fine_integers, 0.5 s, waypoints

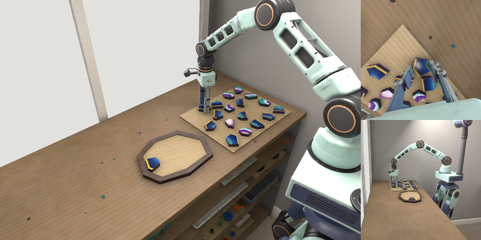R 602 -198 38, -1 -1 -100, 79 -61 -1, 52. Base. Camera 41 708 754, 49 -63 -61, -79 -61 -1
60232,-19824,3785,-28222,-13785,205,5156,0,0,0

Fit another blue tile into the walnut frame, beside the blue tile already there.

60181,-15480,7554,-29374,-11117,169,4554,-16,-21,-7
